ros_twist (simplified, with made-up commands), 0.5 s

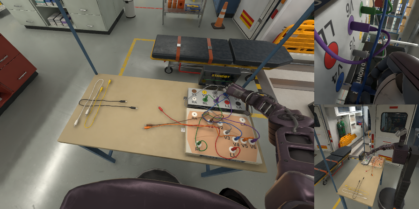R 650 -336 921, 83 -7 -56, 17 97 14, 2, tips 12 28 90, 16 46 92, 6 38 52, -9 36 47, -18 35 43. Base. Head 8 57. Camera 121 6 1495, 54 8 -84, 14 -99 0

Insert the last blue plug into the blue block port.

twist: {linear: {x: -0.004, y: 0.000, z: -0.014}, angular: {x: 0.00, y: 0.00, z: 0.00}}
gripper: {position: 0.000}
thumb: {thumb_x: -0.002, thumb_y: -0.014, thumb_z: 0.007}
index: {index_x: -0.004, index_y: 0.012, index_z: 0.010}
middle: {middle_x: 0.000, middle_y: 0.000, middle_z: 0.000}
ring: {ring_x: 0.000, ring_y: 0.000, ring_z: 0.000}
little: {little_x: 0.000, little_y: 0.000, little_z: 0.000}
cmd_vel: {linear: {x: 0.000, y: 0.000}, angular: {z: 0.000}}
head: {pan: 0.00, tilt: 0.00}
